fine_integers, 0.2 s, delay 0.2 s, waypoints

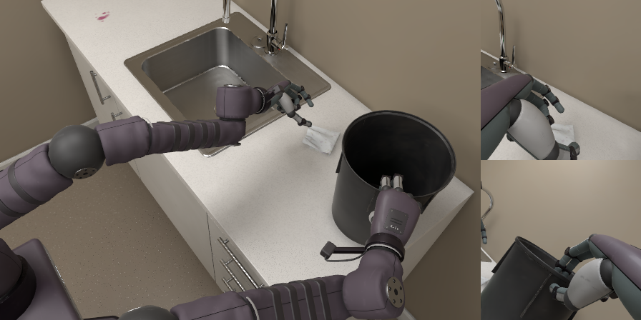R 811 -284 252, 63 38 -68, 59 34 73, 4, tips 16 37 139, 23 58 140, 6 55 140, -9 34 61, -22 34 55. L 911 40 164, 55 -54 -63, -72 -69 -3, 33, tips 15 -7 139, 15 -76 141, 7 -35 80, -9 -32 70, -22 -31 63. Camera 299 -487 1000, 36 49 -80, 80 -59 0
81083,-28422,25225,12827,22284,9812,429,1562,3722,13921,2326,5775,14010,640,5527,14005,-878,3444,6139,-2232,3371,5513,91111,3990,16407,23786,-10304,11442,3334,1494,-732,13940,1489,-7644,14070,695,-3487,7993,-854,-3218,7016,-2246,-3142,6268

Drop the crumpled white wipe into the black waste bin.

81016,-28498,25276,12974,22134,9777,0,1527,4065,13830,2282,5518,13920,627,5253,13857,-949,3408,6142,-2231,3374,5506,91267,5068,8692,23924,-9978,11325,3373,1547,-723,13983,1498,-7690,14075,696,-3488,8005,-875,-3132,6943,-2246,-3135,6267
